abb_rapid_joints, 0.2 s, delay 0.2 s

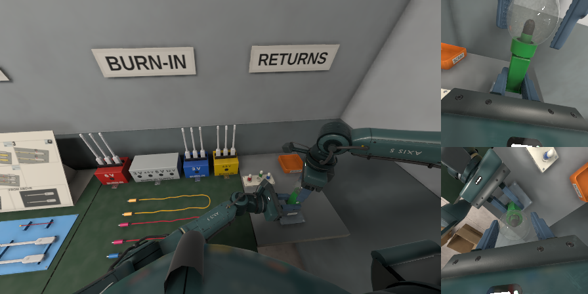R joints 103 75 -119 125 -97 74 -7, 349 -315 159, 0 0 -100, 83 -55 0, 64. L joints 31 -14 -67 52 -64 32 -99, 347 -318 76, -5 -99 -15, -100 5 0, 27. Torso joints 460. Base. Camera 112 -13 594, 73 -12 -67, -16 -99 0
T_ROB_R: MoveAbsJ [103.2,75.1,-119.0,124.9,-96.6,74.5,-6.6], vmax, fine, tool0;
T_ROB_R: g_MoveTo 64.4;
T_ROB_L: MoveAbsJ [30.7,-14.0,-66.8,52.3,-64.1,31.9,-98.6], vmax, fine, tool0;
T_ROB_L: g_MoveTo 26.6;
Set_torso [460.1];
Set_base [0.0,0.0,0.0];

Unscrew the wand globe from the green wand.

T_ROB_R: MoveAbsJ [102.3,75.2,-118.0,124.9,-96.8,74.8,42.6], vmax, fine, tool0;
T_ROB_L: MoveAbsJ [30.7,-14.0,-66.8,52.4,-64.1,31.9,-98.5], vmax, fine, tool0;
T_ROB_L: g_MoveTo 21.2;
